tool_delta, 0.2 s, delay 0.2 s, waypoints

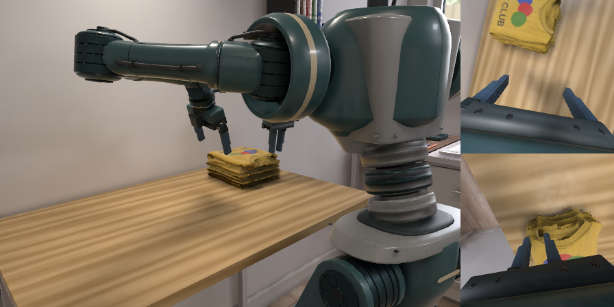R 146 271 1188, -9 99 10, -74 0 -67, 27. L -52 211 1014, 16 91 37, 65 18 -73, 110. Base. Camera 1186, -1 23 97, 100 2 0

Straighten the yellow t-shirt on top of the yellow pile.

R502500511500500500500 L500500500500499500500 B500500500
